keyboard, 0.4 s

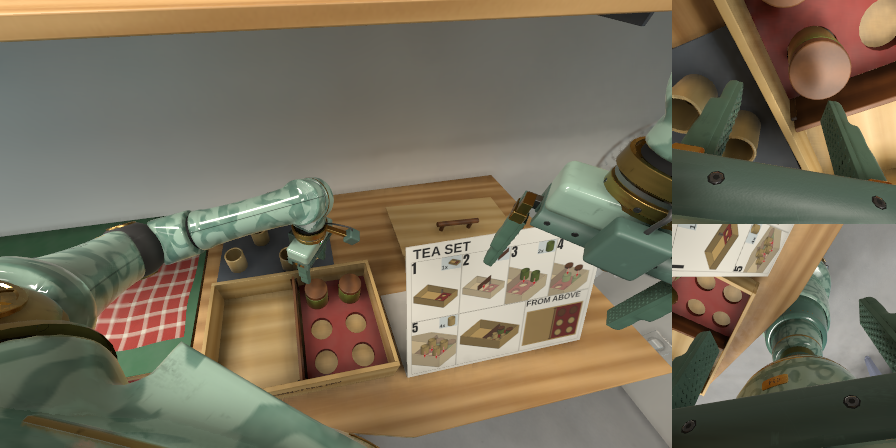R 231 252 143, -1 100 0, 80 1 -61, 110. L -52 524 340, -1 100 0, -43 0 -90, 62. Base. Head 25 48. Camera 641, 0 74 67, 100 0 0

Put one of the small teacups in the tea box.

L> a6 w51 q13
